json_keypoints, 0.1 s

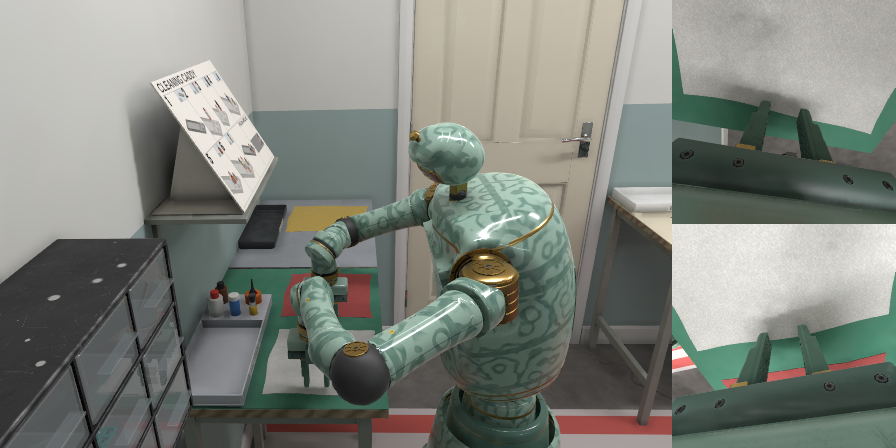R 447 -57 32, 0 -1 -100, 100 -2 0, 33. L 456 171 31, 0 -1 -100, -100 1 0, 33. Base. Camera 362 1092 788, 4 -92 -39, -100 -4 -3
{"right": {"points": [446.8, -55.1, 152.3, 420.6, -56.2, 32.3, 473.1, -57.0, 32.3]}, "left": {"points": [456.9, 171.7, 151.2, 429.9, 170.9, 31.3, 482.7, 170.5, 31.1]}, "base": [0.0, 0.0, 0.000]}

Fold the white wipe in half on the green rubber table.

{"right": {"points": [444.7, -55.6, 137.3, 418.7, -56.6, 17.3, 471.2, -57.4, 17.4]}, "left": {"points": [454.9, 170.8, 136.0, 428.4, 170.5, 16.0, 481.2, 169.8, 16.0]}, "base": [-0.1, 0.0, 0.000]}
